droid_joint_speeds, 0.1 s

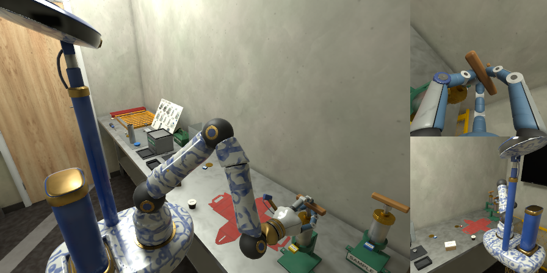R joints 32 40 -41 123 126 99 -88, 466 -356 273, 100 -5 1, -5 -86 51, 20, tips 0 -14 143, 19 12 147, -13 11 145. Torso joints 577. Base. Camera -135 -626 789, 53 75 -40, 81 -58 -2

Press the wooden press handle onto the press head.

[0.00, 0.00, 0.00, 0.00, 0.00, 0.00, 0.00, 0.97, 0.000, 0.000, 0.000, 0.000, 0.000, 0.000, 0.000, 0.000, 0.000, 0.000, 0.000, 0.000, 0.00]
